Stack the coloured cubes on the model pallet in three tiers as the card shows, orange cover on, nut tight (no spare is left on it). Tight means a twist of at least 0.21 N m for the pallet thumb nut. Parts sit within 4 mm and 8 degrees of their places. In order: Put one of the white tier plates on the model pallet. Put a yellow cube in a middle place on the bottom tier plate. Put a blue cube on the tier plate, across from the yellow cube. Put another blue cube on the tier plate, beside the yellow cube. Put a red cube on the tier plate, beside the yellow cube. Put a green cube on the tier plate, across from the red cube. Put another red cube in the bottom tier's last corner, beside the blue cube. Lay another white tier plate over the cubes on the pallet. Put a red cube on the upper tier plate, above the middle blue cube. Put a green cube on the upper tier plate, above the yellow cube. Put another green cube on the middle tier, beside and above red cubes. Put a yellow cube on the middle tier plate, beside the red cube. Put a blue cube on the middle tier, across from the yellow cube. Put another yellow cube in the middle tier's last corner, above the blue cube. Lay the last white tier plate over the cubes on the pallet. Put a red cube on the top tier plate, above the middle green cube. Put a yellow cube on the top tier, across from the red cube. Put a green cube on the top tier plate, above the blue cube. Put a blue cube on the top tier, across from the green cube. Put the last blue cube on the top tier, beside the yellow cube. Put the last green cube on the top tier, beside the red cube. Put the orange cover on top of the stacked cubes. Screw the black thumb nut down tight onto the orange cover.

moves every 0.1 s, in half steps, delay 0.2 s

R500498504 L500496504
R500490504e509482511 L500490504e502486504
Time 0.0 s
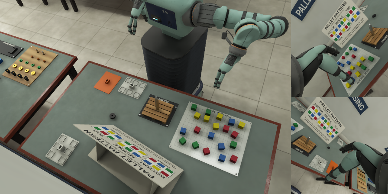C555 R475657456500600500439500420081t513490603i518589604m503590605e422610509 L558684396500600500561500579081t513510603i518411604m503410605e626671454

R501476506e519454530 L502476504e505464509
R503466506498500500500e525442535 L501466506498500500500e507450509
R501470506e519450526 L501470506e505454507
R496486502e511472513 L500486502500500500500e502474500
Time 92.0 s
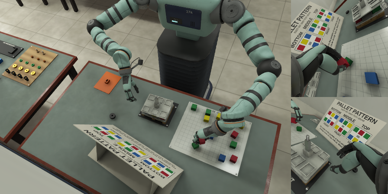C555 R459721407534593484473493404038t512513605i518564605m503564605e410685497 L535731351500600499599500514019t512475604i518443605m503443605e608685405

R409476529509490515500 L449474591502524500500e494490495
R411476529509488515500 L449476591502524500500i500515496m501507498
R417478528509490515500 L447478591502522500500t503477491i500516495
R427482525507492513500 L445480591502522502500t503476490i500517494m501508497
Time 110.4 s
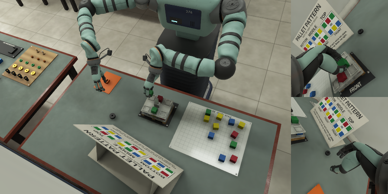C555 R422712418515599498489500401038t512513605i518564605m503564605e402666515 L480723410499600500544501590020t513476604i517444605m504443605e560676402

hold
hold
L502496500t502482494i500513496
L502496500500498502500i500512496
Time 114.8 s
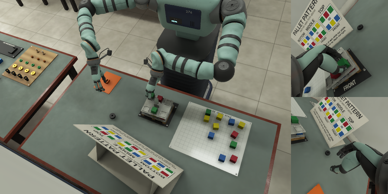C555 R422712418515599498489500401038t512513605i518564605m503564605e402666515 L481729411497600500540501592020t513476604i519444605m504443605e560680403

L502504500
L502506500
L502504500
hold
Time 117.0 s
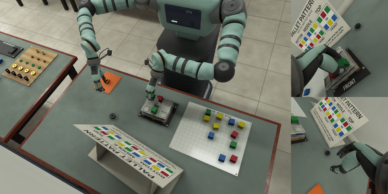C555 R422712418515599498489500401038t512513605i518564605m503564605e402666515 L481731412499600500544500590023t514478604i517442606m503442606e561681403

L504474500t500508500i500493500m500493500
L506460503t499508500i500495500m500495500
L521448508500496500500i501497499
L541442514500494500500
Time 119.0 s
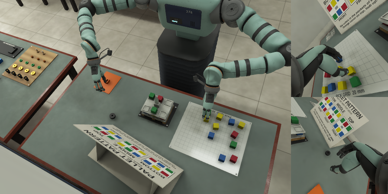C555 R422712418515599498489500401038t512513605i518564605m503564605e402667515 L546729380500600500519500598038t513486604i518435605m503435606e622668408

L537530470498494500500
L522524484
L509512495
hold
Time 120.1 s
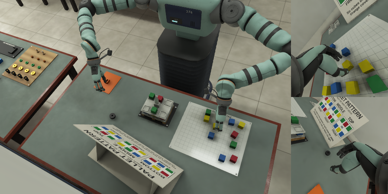C555 R422712418515599498489500401038t512513605i518564605m503564605e402667514 L557738370500600500515500599038t513486604i518435605m503435606e629669413

hold
hold
L502508500t500494500i500505500m500506499
L502520500t500489500i500510500m500511499
L502522502t500494499i500503500m500502499
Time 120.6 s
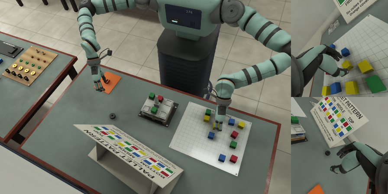C555 R422712418515599498489500401038t512513605i518564605m503564605e402667515 L557738371500600500515500599038t513486604i518435605m503435606e629669413

L502518502t501481495i499511497m500506498
L500510502t500502500i500503500m500503500
L500504502i500498501m500501501
L502500502t501488497i500508498m501503499
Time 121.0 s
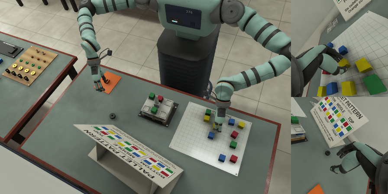C555 R422712418515599498489500401038t512513605i518564605m503564605e402667514 L557743370500600500515500599022t513477603i518442605m503441604e629672413

L502496502t504468487i499519493m501507497
L502494500t505459478i499527488m501514494
L500490500t505462479
L500476502t505463480i499528488m500515494
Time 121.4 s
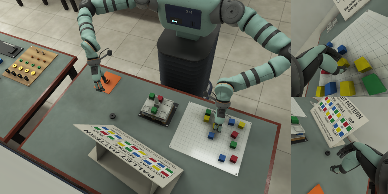C555 R422712418515599498489500401038t512513605i518564605m503564605e402667514 L557744370500600500515500599020t513476604i517444605m504443605e628673413

L497462506500502500500t505465482i499526489e502476498
L483456512500504500500t504468484i498523491m500513495e495476493
L466458521500506500500t504471487i499519492m500511496
L442464534500510500500t503475490i502517494m500508497
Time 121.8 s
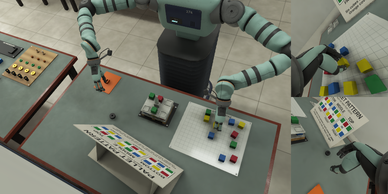C555 R422712418515599498489500401038t512513605i518564605m503564605e402667515 L557739371500600500515500599019t513475604i518444605m504444604e629670413

L423468544500512500500t502478492i503515495m500506498
L413472549500514500500t501481493i500513496m500506498
L410478551500514500500t501482494i499512496m500505498
L410482553502514502500t501483495i500511497
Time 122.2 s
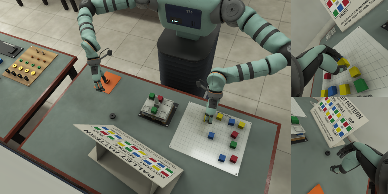C555 R422712418514599498489500401038t512513605i518564605m503564605e402666515 L545732377500600500522500598019t513476604i518444605m503444605e623670409

L412484553502514502500t501483494e418516472
L412486553500514500500t501480493i500513496m500506498e412512473
L412488551500514500500t501479492e409514481
L419492548500512502500t502476491i499516495m500508498
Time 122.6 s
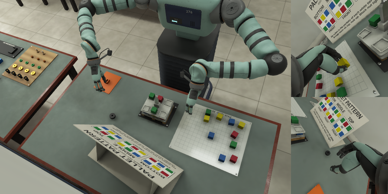C555 R422712418514599498489500401038t512513605i518564605m503564605e402666514 L524728389500600500532500595020t513476604i518444605m503444604e606674402

L429496543500510502500t502475490i499517494m500508497
L451502531500508500500
L470506519500506502500
L487504511t502477491i500516494
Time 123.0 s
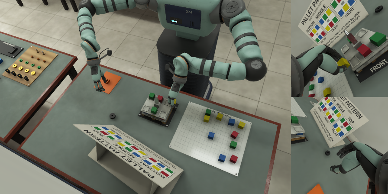C555 R422712418515599498489500401038t512513605i518564605m503564605e402666515 L506727399500600500541500591019t513476604i517444605m503444605e587677399

hold
L502496500500500500500t502478492i499515495m501507498
hold
L502498502i499514495
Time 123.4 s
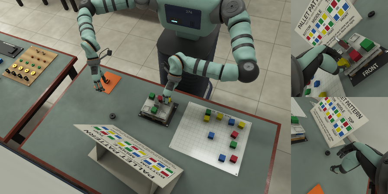C555 R422712418515599498489500401038t512513605i518564605m503564605e402666515 L501728402499600500543500590019t512476604i518445605m503444605e583679399

Lt502479492
Lt502479493i500513496
L504496500t502480493
L506498501
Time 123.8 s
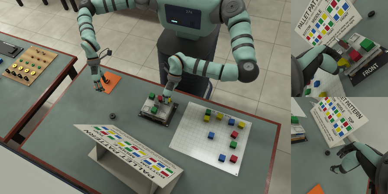C555 R422712418515599498489500401038t512513605i518564605m503564605e402666515 L501728402500600500543500590020t512476604i518444605m504444605e583679399

hold
hold
hold
L502498500498498498500
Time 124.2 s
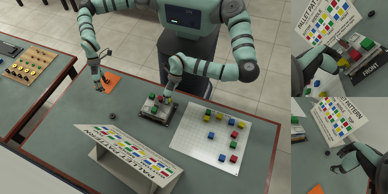C555 R422712418515599498489500401038t512513605i518564605m503564605e402666515 L502728401500600500543500590020t513476604i518444605m504444605e583679399

L502502500496496496500
L502504502496496498500
L502506502
L504506502
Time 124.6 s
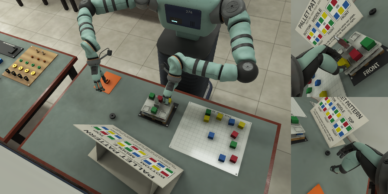C555 R422712418515599498489500401038t512513605i518564605m503564605e402666515 L502729401502600499542501591020t513476604i518444605m504444605e582679399

L504506502
hold
hold
hold
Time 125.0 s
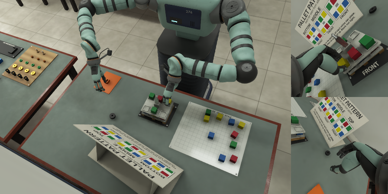C555 R422712418515599498489500401038t512513605i518564605m503564605e402666515 L502731402502600498541501591020t513476604i518444605m504444605e582680399

L502498500t501490497i500507498m500503499
Lt500499500i500501500m500501500
Lt500501500i500499500m500499500
L502496500t500501500i500498500m500498500
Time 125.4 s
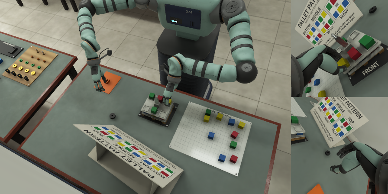C555 R422712418515599498489500401038t512513605i518564605m503564605e402666515 L502731401502600498541501591020t513477604i518444605m504444605e582680399

L502492502t500501500i500498500m500497500
L502488502t500502500i500497500m500497500
L504480500t500508500i500493500m500493500
L510474497t500507500i500494500m500495500
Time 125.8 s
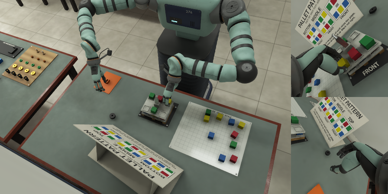C555 R422712418515599498489500401038t512513605i518564605m503564605e402666515 L502730401502600498541501591025t512479604i518442605m504441605e582680399

L529476489
L553480475
L572488461
L584496448502500500500
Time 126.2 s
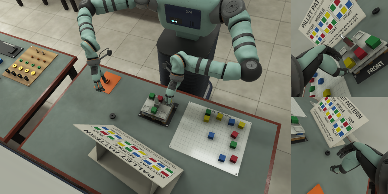C555 R422712418515599498489500401038t512513605i518564605m503564605e402666515 L506726399502600498541501591037t512485604i518436605m504436605e585677398

L585502438
L579506432
L576510427500502500500
L574514427
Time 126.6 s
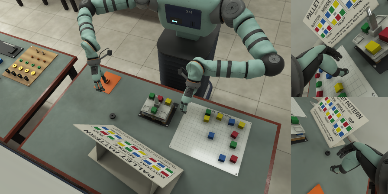C555 R422712418515599498489500401038t512513605i518564605m503564605e402666515 L524726387501600499541500591038t512486604i518435605m504436605e605673401

L572518427e550484523
L568520426502500502500
L561524434
L552530447
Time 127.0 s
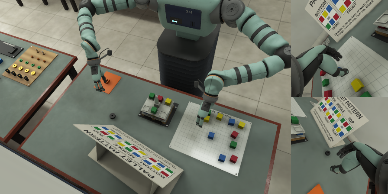C555 R422712418515599498489500401038t512513605i518564605m503564605e402667515 L540730370501600499542500591038t512486604i518435605m504436605e620670407

L536528465
L518524484
L507514495
hold
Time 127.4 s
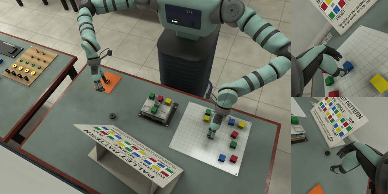C555 R422712418515599498489500401038t512513605i518564605m503564605e402667515 L550737359500600500542500591038t512486604i518435605m504436605e625670410

hold
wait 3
L498496504
hold
hold
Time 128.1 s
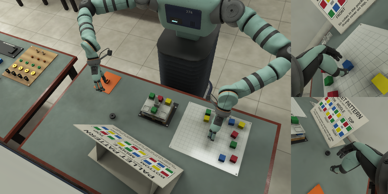C555 R422712418514599498489500401038t512513605i518564605m503564605e402666515 L550738359500600500542500591038t512486604i518435605m504436605e625671410

hold
L502510500t500494500i500506500m500506500
L502522500t500489500i500511500m500511500
L500524502t501489498i500506499m500503499
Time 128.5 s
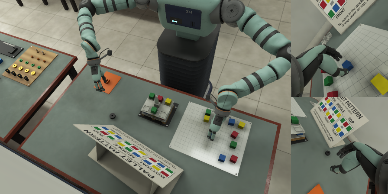C555 R422712418515599498489500401038t512513605i518564605m503564605e402667515 L550738359500600500542500591038t512486604i518435605m504436605e625672410

L500520502t501500500i500501500m500501500
L502512502t500499500i500502500m500502500
L502504502t501483495i499515496m500509498
Lt504466485i499524491m500514495
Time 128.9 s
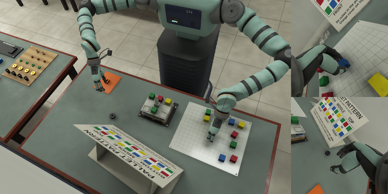C555 R422712418515599498489500401038t512513605i518564605m503564605e402667515 L550744359500600500542500591025t513479604i518442605m504441605e624675410

L500496502t505460479i499527488m500515494
L500494502t505463481i499524489m500513494
L500490502t505465483i498523490
L502476502t504469486i500521492m501512496
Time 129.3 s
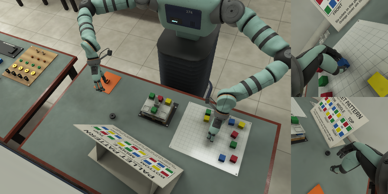C555 R422712418515599498489500401038t512513605i518564605m503564605e402667515 L550744359500600500542500591019t512476604i518445605m503445605e624675410

L498462504t503473489i501519493m501510497
L485456511t502477491i499515494m501508497
L468458517t502481494i500513496m500507498
L443462528t501484495i500510497m500506498
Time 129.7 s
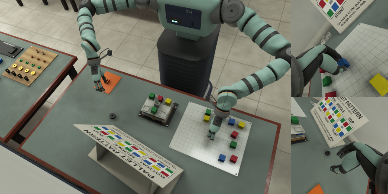C555 R422712418514599498489500401038t512513605i518564605m503564605e402666515 L549738359500600500542500591019t513477604i517445605m503445605e624673410

L422468538t501487496i500509497m500505498
L411474543t501488497i500508498e437508469
L409478545500502500500t501487497
L409480545t502482495i499511497m501506498
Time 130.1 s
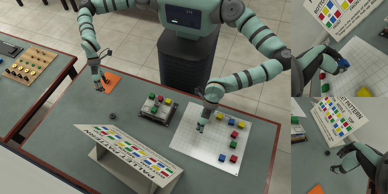C555 R422712418514599498489500401038t512513605i518564605m503564605e402667515 L535731366500600500542500591020t513477604i518445605m503445605e618673406

L409482545t502480494
L409484545t502480493i499513496m500507497
L411488545500502502500
L420492540t501481494
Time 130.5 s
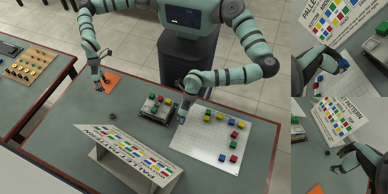C555 R422712418514599498489500401038t512513605i518564605m503564605e402666515 L511727377501600500543500590020t513477604i517445605m504445605e596676399

L430494535
L449500527
L470506517
L489504509
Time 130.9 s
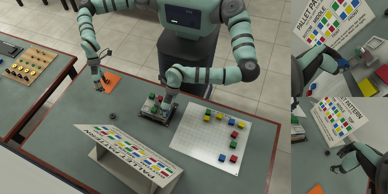C555 R422712418515599498489500401038t512513605i518564605m503564605e402666515 L497727384500600500544500590020t513477604i517445605m503445605e583677399

L500500504
Lt501482494i500512496m501507498
hold
hold
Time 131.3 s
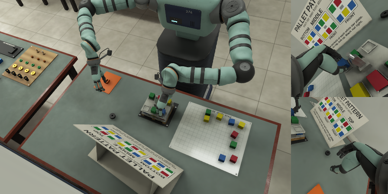C555 R422712418515599498489500401038t512513605i518564605m503564605e402666515 L494728385500600500544500590020t512477604i517445605m503445605e579679399

hold
hold
L504498500
hold
L504496500
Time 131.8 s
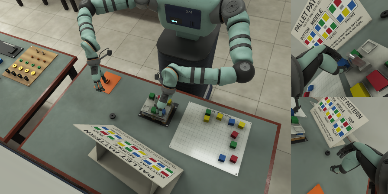C555 R422712418515599498489500401038t512513605i518564605m503564605e402666515 L494728385500600500544500590020t512477604i518445605m504445605e579679399

hold
hold
L502500500
L502504500500498500500e494496499
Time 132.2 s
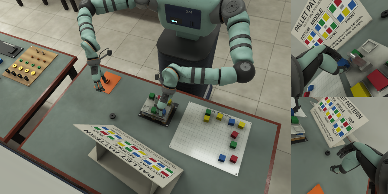C555 R422712418515599498489500401038t512513605i518564605m503564605e402666515 L494728385500600500544500590020t512477604i518445605m504445605e579679399

L502506500e494498499
L502504500
L502504502
L502504502t502482495i500511497
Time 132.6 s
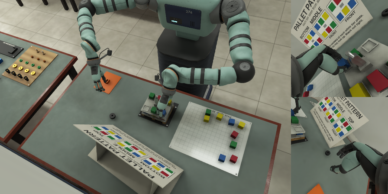C555 R422712418515599498489500401038t512513605i518564605m503564605e402666515 L494730385500600500543500590020t512477604i518445605m504445605e579679399

hold
hold
hold
L504498500t501491498i499505499m500503499
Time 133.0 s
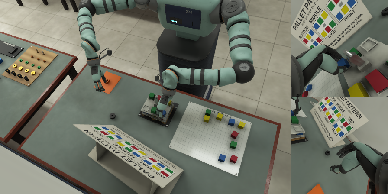C555 R422712418515599498489500401038t512513605i518564605m503564605e402666515 L494731385500600500543500590020t512477604i518445605m504445605e579679399

L504500500t500500499i499500500m500501500
L502498502t500501500i500499500m500499500
L502496502t500501500i500498500m500498500
L502492500t500501500i501498500m500497500
L502488500t500502500i500497500m500497500
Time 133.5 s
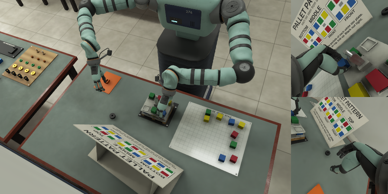C555 R422712418515599498489500401038t512513605i518564605m503564605e402666515 L494731385500600500543500590023t512479604i518444606m504444606e579679399

L504480500t500507500i500492500m500493500
L510474499t500506500
L527474491
L546480481500502500500
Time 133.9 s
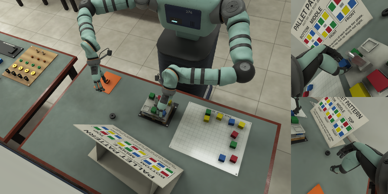C555 R422712418515599498489500401038t512513605i518564605m503564605e402666515 L494729385500600500543500590029t512482604i518440606m504440606e579678399

L569488475500504500500
L587492475500504500500
L598498484500504498500
L601506496502506498500
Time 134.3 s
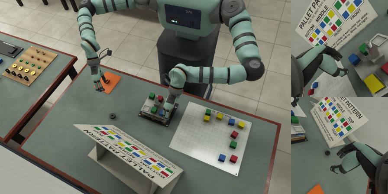C555 R422712418515599498489500401038t512513605i518564605m503564605e402666515 L504725381500600500544500590038t512486604i518435606m504435606e590675398

L600508504502506500500
L600510508500504500500
L599512510500504498500
L599514512500504498500
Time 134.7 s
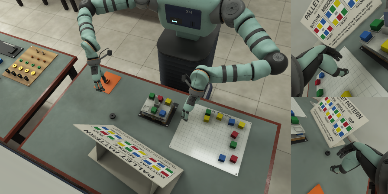C555 R422712418515599498489500401038t512513605i518564605m503564605e402666515 L526726379500600500548500588038t512486604i518435606m504435606e612672403

L599516514500504500500
L595520514502504500500
L585524511502504498500
L569528509500504498500
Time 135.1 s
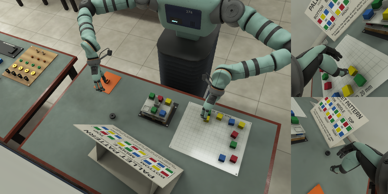C555 R422712418515599498489500401038t512513605i518564605m503564605e402667515 L548730381500600499551501586038t512486604i518435606m504435606e631666414

L546528507
L524524504500502500500
L510512503
hold
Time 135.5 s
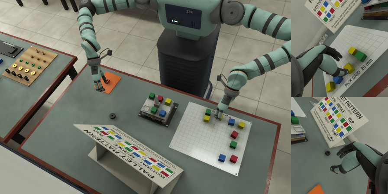C555 R422712418515599498489500401038t512513605i518564605m503564605e402667514 L563736383501600500553500585038t512486604i518435606m504435606e640661423

L500498502
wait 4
L498496502
hold
hold
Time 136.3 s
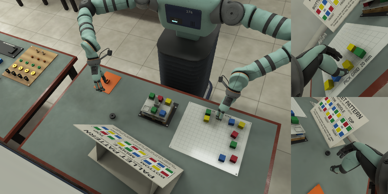C555 R422712418514599498489500401038t512513605i518564605m503564605e402667514 L564738383500600500554500584038t512486604i518435606m504435606e641661423

hold
L500510504t500494500i499507500m500506500
L500522504t500489500i499511500
L502524504t500495500i500506500m500506500
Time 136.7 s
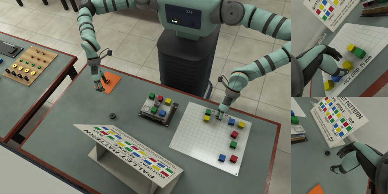C555 R422712418515599498489500401038t512513605i518564605m503564605e402667514 L564738383500600500554500584038t512486604i518435606m504436606e641661423

L502520504t500496500i500506500m500506500
L502510502t500500499i500503499m500501499e495502493
Lt502484496i499513497m500505498e493498493
Lt504470488i499520492m500509496
